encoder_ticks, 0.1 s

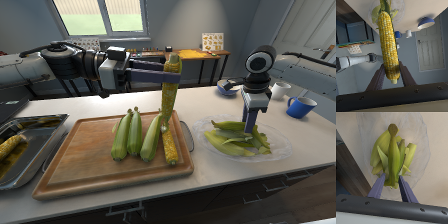R joints 89 66 -80 106 86 -113 -24, 403 -398 99, -12 -23 -97, 88 -47 0, 44. L joints 107 36 -101 97 2 36 97, 450 -96 321, -8 -99 -15, 100 -9 0, 43. Torso joints 389. Base. Head -12 41. Camera 153 -17 452, 74 -16 -66, -21 -98 0
3063,2797,1140,3253,3030,763,1779,44,3261,2455,897,3150,2075,2455,3151,43,389,0,0,2048,1913,2515

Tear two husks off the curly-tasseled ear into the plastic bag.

3069,2812,1153,3254,3045,769,1762,44,3261,2456,898,3152,2075,2454,3151,4,390,0,0,2048,1911,2514
